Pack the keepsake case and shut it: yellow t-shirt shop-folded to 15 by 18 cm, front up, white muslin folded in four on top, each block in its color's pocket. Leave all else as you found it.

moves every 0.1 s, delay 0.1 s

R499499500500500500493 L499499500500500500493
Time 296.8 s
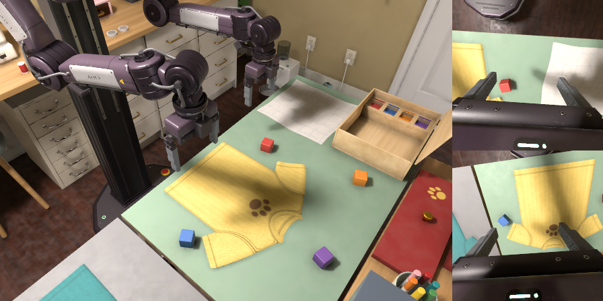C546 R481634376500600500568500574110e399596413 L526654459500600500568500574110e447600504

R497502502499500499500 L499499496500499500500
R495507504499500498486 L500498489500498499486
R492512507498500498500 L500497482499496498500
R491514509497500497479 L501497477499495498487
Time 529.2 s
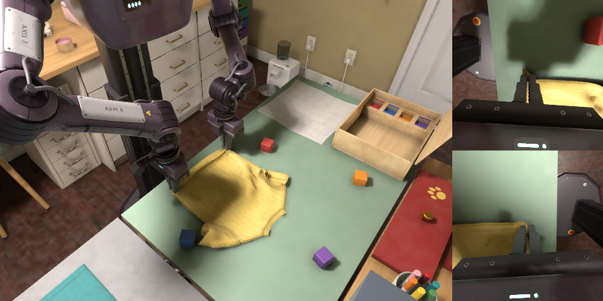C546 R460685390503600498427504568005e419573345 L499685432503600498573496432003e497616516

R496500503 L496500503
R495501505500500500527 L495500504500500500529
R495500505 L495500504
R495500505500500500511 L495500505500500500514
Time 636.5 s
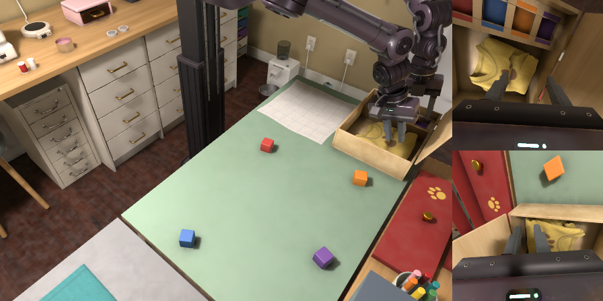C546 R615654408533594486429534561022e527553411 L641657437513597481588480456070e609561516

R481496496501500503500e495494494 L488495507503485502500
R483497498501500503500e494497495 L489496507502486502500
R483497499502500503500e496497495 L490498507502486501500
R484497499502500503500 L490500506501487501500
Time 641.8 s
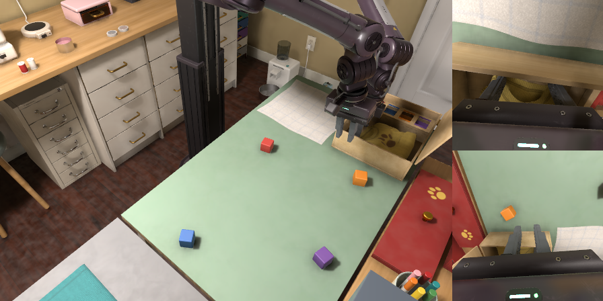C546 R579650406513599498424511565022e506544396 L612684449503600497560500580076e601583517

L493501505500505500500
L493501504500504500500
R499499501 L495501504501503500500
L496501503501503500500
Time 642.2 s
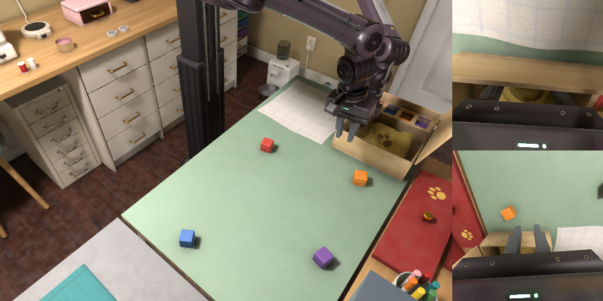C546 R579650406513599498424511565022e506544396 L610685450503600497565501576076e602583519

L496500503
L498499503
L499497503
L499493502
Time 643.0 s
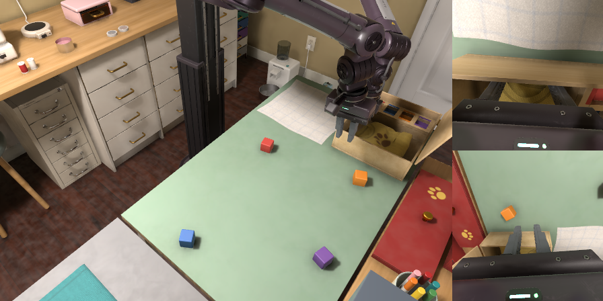C546 R579650406513599498424511565022e506544396 L609680450503600498566500575076e603581520

L501483500500500499500
L503478499499500498500
L503475498498500498500
L503474498498499498500
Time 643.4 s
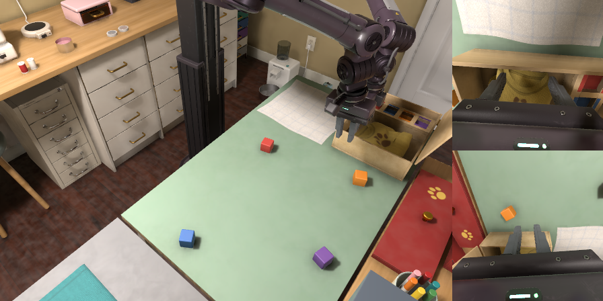C546 R579650406513599498424511565022e506544396 L610672450504600497566500575076e606578522

L504474498
L503476498499500498500
L503478498498500498500
L503484499
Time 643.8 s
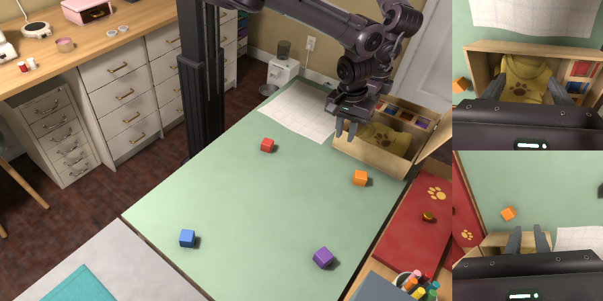C546 R579650406513599498424511565022e506544396 L612662448507600494566500575076e609574523

L502489499499499499500
hold
L499498501500500500500
hold
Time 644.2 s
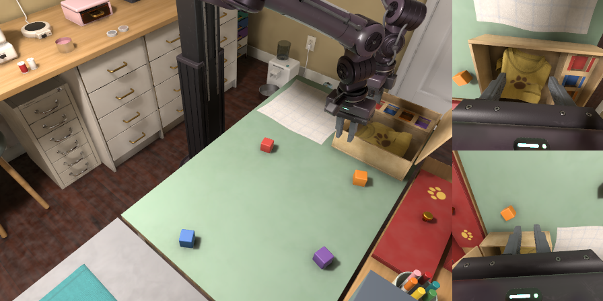C546 R579650406513599498424511565022e506544396 L613658448508599493565500576076e610572524

hold
L497499503500501500500
R499499502500499501500 L496499505500502500500
R498499503500498501500 L495500506500504500500e502495500
R499500504499497500500 L494500507501506499497e503492500
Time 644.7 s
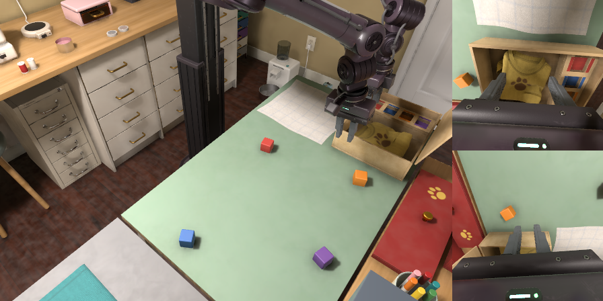C546 R579650407512599498424510564022e507544396 L612658449508599493567500574076e610572525

R499500505499496500500 L492499508501509499500e503494502
R499499505499495500503 L490499509501511500500e503494502
R499499506499494500500 L490500510501513500500
R499500507499492500500 L490500511501515499495
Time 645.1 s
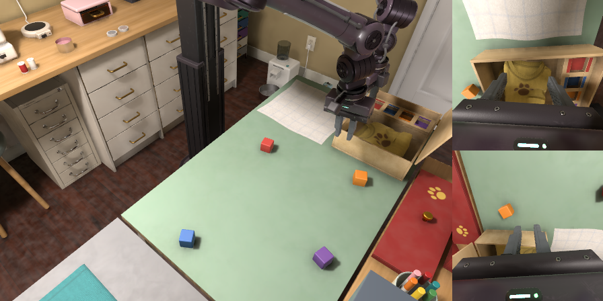C546 R579650408512599498420511559022e507544396 L609658452508599493577498564073e612569527

R499499507499492500500e507496504 L489499511501516499500
R499499507499492500500 L488499511502517499500
R500499508498491501500 L488500512502518499500
R499500508498491501500 L487500512502518499495
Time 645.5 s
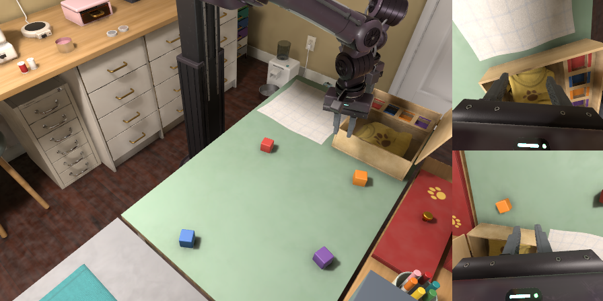C546 R579650411512599498413512548025e508542397 L604658457508600494590496542068e613568530

R500500508499492500500 L487500513501518499500
R500500508499492500503 L487500513501518499500
R499500509498491500500 L487500512502517499500
R499500509498491501500 L487500512502517499495
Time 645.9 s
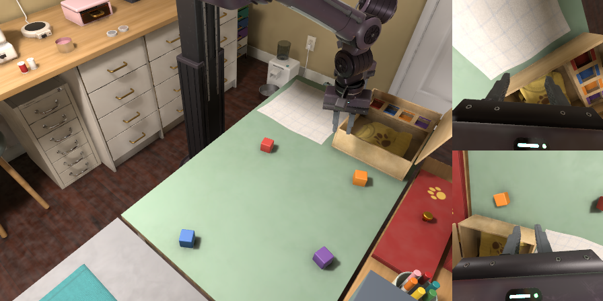C546 R579651414512599497407512536025e510541398 L599658462508600493599494516063e614567533

R500500509499492501500 L487500512502518500500e502495503
R500499509499492500500 L488500511501518500497
R500500510499491500500 L488500511501518499500
R500500511499491501500 L487500513502518499500
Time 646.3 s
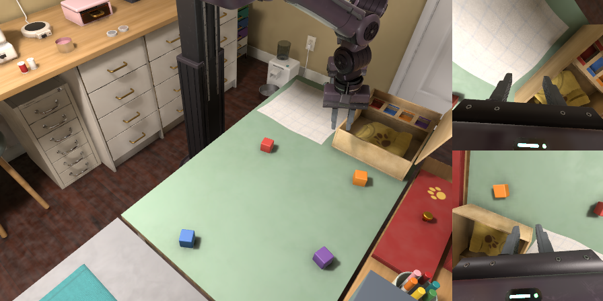C546 R580651418511599496403512523028e513541400 L593659467507600494599493489055e615566535

R501500513499491501503 L486501513502518499500
R502501514499492500500 L485501513501517499495
R502501515498492500500 L485501513501517499500
R503501516498491500504 L485502514501518500500
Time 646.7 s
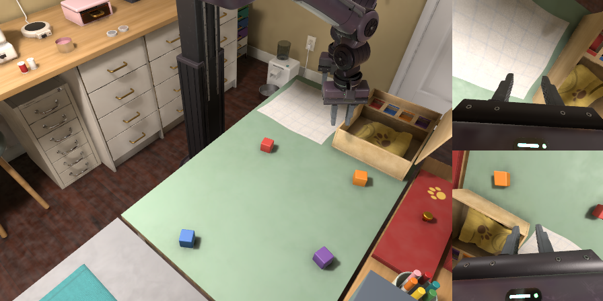C546 R581652423511599496401511510028e516540402 L588659472507600494592492462050e616565537

R504501517499491501500 L484502515501518500500
R504502518499492501500 L483502515502518499495e501498500
R504502519499492500500e514500512 L483503515502518499500e501496498
R503503519499491500500 L483503514501518499497e500499500
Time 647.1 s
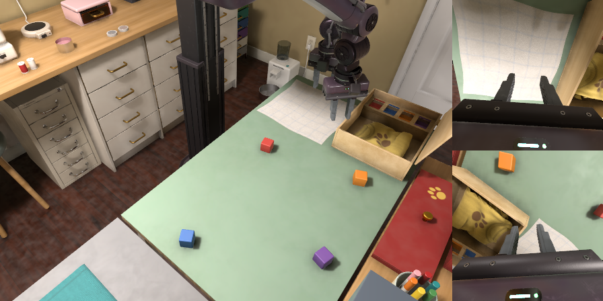C546 R583653431510599495401510497032e521541405 L581660478506600495578492438045e616565538

R504502519499491500500 L484502514501518499500
R504503519499492501503 L484503514501517500500
R505503519499491501500 L484503513501517500500
R505503518498491500504 L485503513502518499495
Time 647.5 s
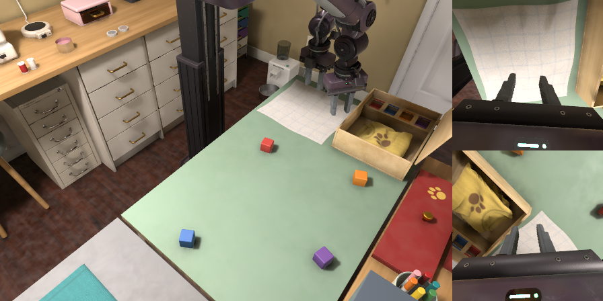C546 R585654439510599495402509483032e526541410 L574662484505600494559492419042e616565539

R504503517498492500500 L486503513502518499500
R503503517499492501500 L486504512501518499500
R504503516499491501500 L486504511501518499500
R505504515499491500500 L487503510501518500500
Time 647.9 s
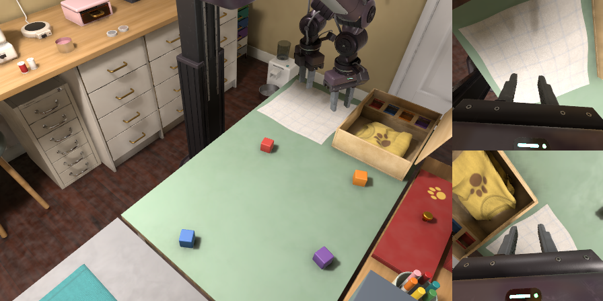C546 R588656447509599494405507470036e531542416 L569664490505600495534494406037e616566538

R504504513499491500500 L489503509501517500500e500498497
R503504512499492501500 L490503509501517499500
R503504510499492501500 L491504508501518499500
R503506510499491500500 L491504507501518499500
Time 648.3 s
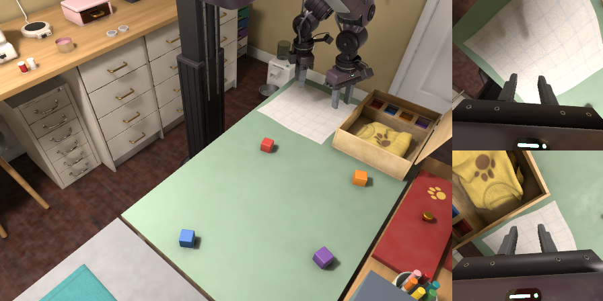C546 R590658452509599494410505458036e535543421 L564665494505600495507495400037e616566537

R504508510499491500500 L491504506501518500500
R504509510499492501500 L491505506501518500500
R504509510499492501500 L491506507501518499500
R504510510499491500500 L492506507501518499500
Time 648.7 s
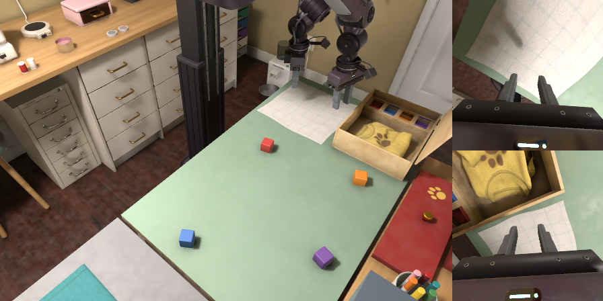C546 R592662457508599494416504446036e539546426 L561668497504600496480496402037e615567536

R503512509499491500500e505515509 L492506506501518499500
R503512508499492501500e503520506 L492506505501517500500e498499494
R503512508499492501500e502521506 L492506505501516500500e499497494
R503511507499492500500e502518507 L494505504501515499500
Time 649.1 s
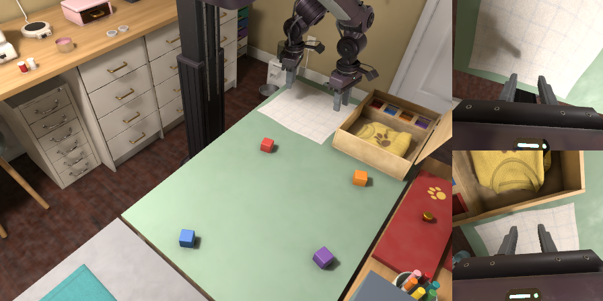C546 R595667461508599493424502435036e541551430 L558671500504600496454498411037e614568533

R502510508499493500500e501515507 L494505505501514499500
R502509506499495500500e501514507 L494504504501512500500
R501508505500496500500e501514505 L494504503500509500500
R501507504500497500500e500512504 L496503503500507500500
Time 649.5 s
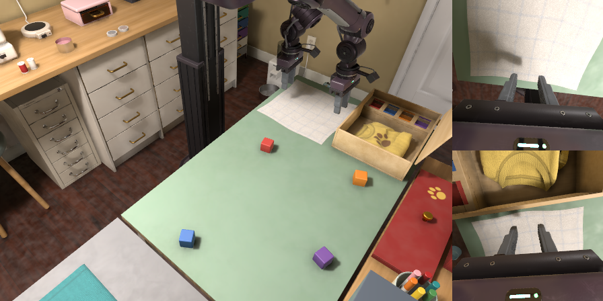C546 R596672464508599493430500428036e542558433 L556673501504600496438500422037e613567530

R501504503500498500500e500509504 L497501502500505500500
R499502502500498500500e500507503 L497501501500503500500
R499501500
hold
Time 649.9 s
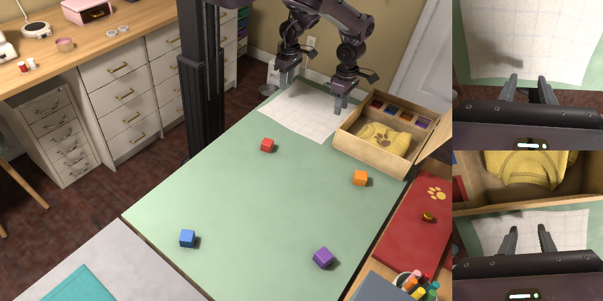C546 R597674465508599493433500426036e542562434 L555674502503600496432499426037e613568530

hold
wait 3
R498499499 L499499499
hold
hold
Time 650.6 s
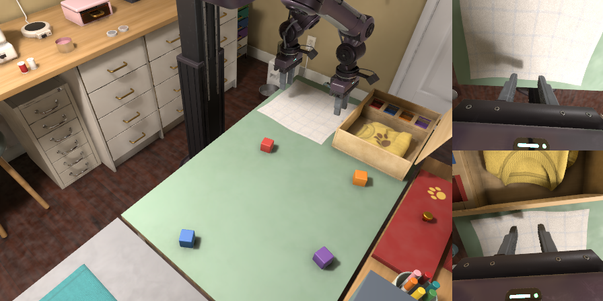C546 R597674464508599493433500426036e541562434 L555674502503600496433499426037e613568530

hold
R498503500 L498504499
R498507500e498511501 L498508499
R498510499e496517501 L498511499e498512505
R498512498e496518501 L498512499e498517511
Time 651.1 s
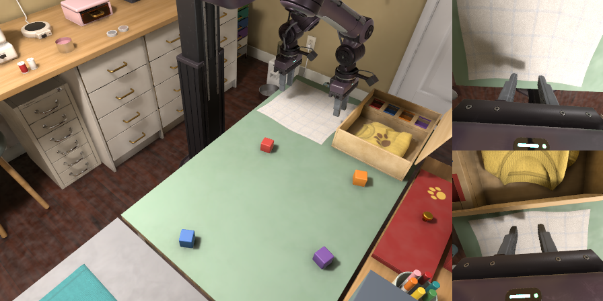C546 R597676465508599493433500426036e541564434 L555676502503600496433500426037e613569530

R499513499e496517503 L498513499e497515508
R498513498e497515504 L498513500
R498511498 L499512499
R498509499 L498510500
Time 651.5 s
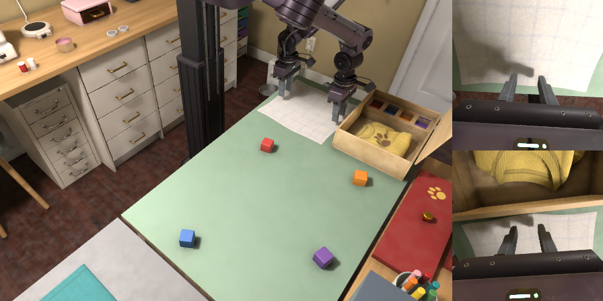C546 R596682464508599493433500426036e539571434 L555682502503600496433500426037e611575533

R499506500 L498507500
R499505500e499508503 L498504500
R499504500e497509502 L499503500
R498503500e497508502 L499503500e499506506
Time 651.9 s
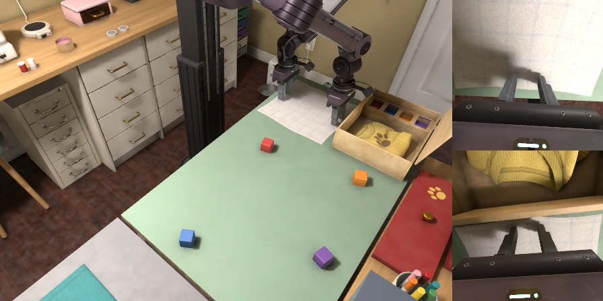C546 R596685464508599493433500426036e539574436 L554685502503600496433499426037e611577532

R498502500 L499503499e499508509
L499502500500500500497e499506507
L499502500500500500496e499504504
L499502500500500500509
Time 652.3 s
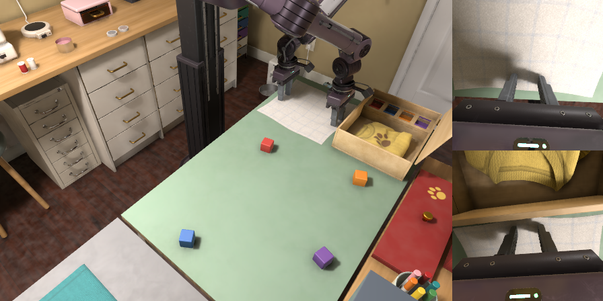C546 R596686464508599493433500426036e538576436 L555686502503600496432500426037e610579535

R499501500500500500490 L499502500500500500492
R499501500500500500490
R498501500500500500490
hold
